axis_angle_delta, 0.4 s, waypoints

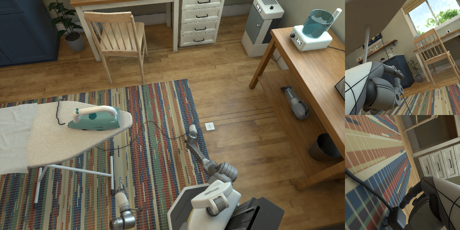R 487 -672 47, -22 -53 -82, 78 -60 18, 28, tips 14 21 134, 21 83 136, 7 48 70, -11 45 62. L 574 162 437, 49 -47 -73, -73 23 -64, 0, tips 27 -85 103, 31 -119 131, 5 -44 70, -11 -41 63. Camera 125 247 1925, 29 -42 -86, -82 -57 0

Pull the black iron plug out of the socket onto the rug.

right position: -0.3 3.4 6.3; rotation: 0.73 -0.48 -0.49 0.3; gripper: 5.4; thumb: -0.3 -1.9 0.0; index: -0.5 2.0 -0.1; middle: 0.0 -0.1 0.9; ring: 0.0 -0.2 0.9
left position: 0.0 0.0 0.0; rotation: -0.81 -0.14 -0.58 0.4; thumb: 0.0 0.0 0.0; index: 0.0 0.0 0.0; middle: 0.0 0.0 -0.1; ring: 0.0 0.0 0.1
